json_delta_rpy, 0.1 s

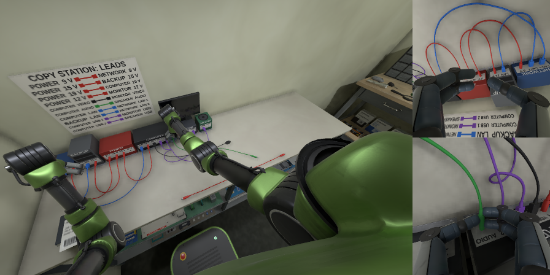R 717 -61 882, 0 35 -94, -5 94 35, 3, tips 0 -10 127, 12 10 131, -12 10 130. L 583 380 1047, 28 -12 -95, 39 92 0, 19, tips 0 19 129, 12 -17 130, -12 -18 131. Base. Head -24 50. Camera 102 -30 1601, 59 -26 -77, -41 -91 0

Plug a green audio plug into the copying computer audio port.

{"right": {"position": {"x": 1.1, "y": -0.2, "z": -0.1}, "grip": 0.00}, "left": {"position": {"x": 0.4, "y": 0.0, "z": -0.2}}}
